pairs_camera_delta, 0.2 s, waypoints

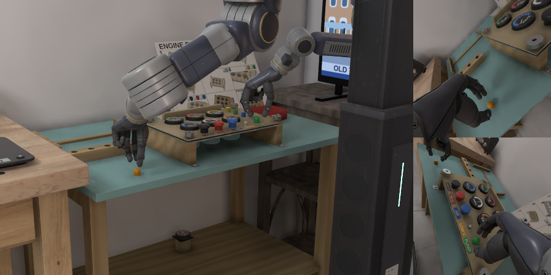R 149 -74 1700, -1 96 27, -97 -7 22, 24, tips 15 27 124, 24 66 125, 6 67 125, -10 41 66, -21 39 59. L -178 53 1470, -1 96 27, 45 25 -86, 30, tips 15 -24 125, 23 -70 126, 6 -69 125, -10 -40 66, -21 -39 59. Base. Camera 500, 1 -96 -27

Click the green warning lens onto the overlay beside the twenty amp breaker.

R: position x=+0 y=-2 z=+0 rotation rx=+0.0 ry=+0.0 rz=-0.1 grip=-2 thumb thumb_x=+0 thumb_y=+2 thumb_z=+0 index index_x=+0 index_y=-2 index_z=+0 middle middle_x=+0 middle_y=-2 middle_z=+0 ring ring_x=+0 ring_y=+0 ring_z=+0 little little_x=+0 little_y=+0 little_z=+1 | L: thumb thumb_x=+0 thumb_y=+0 thumb_z=+0 index index_x=+0 index_y=+0 index_z=+0 middle middle_x=+0 middle_y=+0 middle_z=+0 ring ring_x=+0 ring_y=+0 ring_z=+0 little little_x=+0 little_y=+0 little_z=+0
